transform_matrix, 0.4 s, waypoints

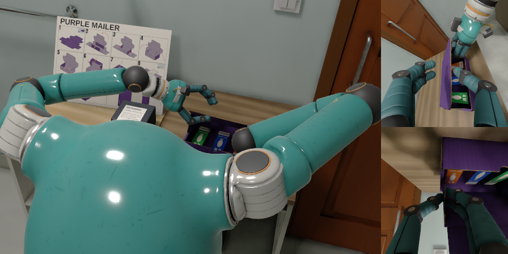R 491 -177 110, 77 1 -64, -6 100 -4, 0, tips 0 -9 145, 12 7 147, -12 6 146. L 459 -46 220, 34 -80 -49, -78 4 -62, 34, tips 0 26 145, 12 -25 146, -12 -25 147. Base. Camera -524 -252 995, 74 19 -64, 28 -96 4
right matrix: -0.636 -0.055 0.770 0.491 -0.070 0.997 0.014 -0.177 -0.769 -0.045 -0.638 0.110; gripper: 0.000; thumb: 0.000 -0.009 0.145; index: 0.012 0.007 0.147; middle: -0.012 0.006 0.146
left matrix: -0.519 -0.783 0.343 0.459 -0.594 0.042 -0.803 -0.046 0.615 -0.621 -0.487 0.220; gripper: 0.034; thumb: 0.000 0.026 0.145; index: 0.012 -0.025 0.146; middle: -0.012 -0.025 0.147
base: 0.000 0.000 0.000

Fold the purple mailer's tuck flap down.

right matrix: -0.636 -0.056 0.770 0.491 -0.071 0.997 0.014 -0.177 -0.769 -0.046 -0.638 0.110; thumb: 0.000 -0.003 0.144; index: 0.012 0.001 0.144; middle: -0.012 0.005 0.145
left matrix: -0.549 -0.748 0.373 0.463 -0.595 0.037 -0.803 -0.082 0.587 -0.663 -0.465 0.195; gripper: 0.021; thumb: 0.000 0.019 0.145; index: 0.012 -0.019 0.146; middle: -0.012 -0.018 0.147
